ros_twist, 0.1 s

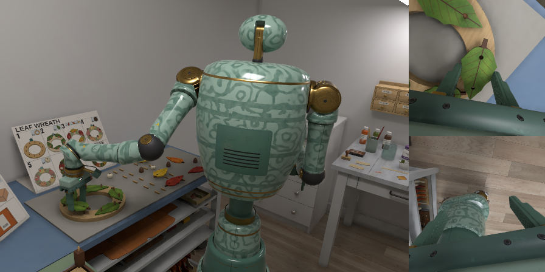R 362 -196 789, 0 0 -100, 0 -100 0, 110. L -231 585 866, -1 0 -100, -100 8 1, 54. Base. Camera -1131 -106 1530, 92 22 -33, 25 -97 6

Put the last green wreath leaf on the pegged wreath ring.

right_twist: {linear: {x: 0.000, y: 0.000, z: 0.000}, angular: {x: 0.00, y: 0.00, z: 0.00}}
right_gripper: {position: 0.110}
left_twist: {linear: {x: -0.003, y: 0.001, z: -0.023}, angular: {x: 0.00, y: 0.00, z: 0.00}}
left_gripper: {position: 0.044}
cmd_vel: {linear: {x: 0.000, y: 0.000}, angular: {z: 0.00}}
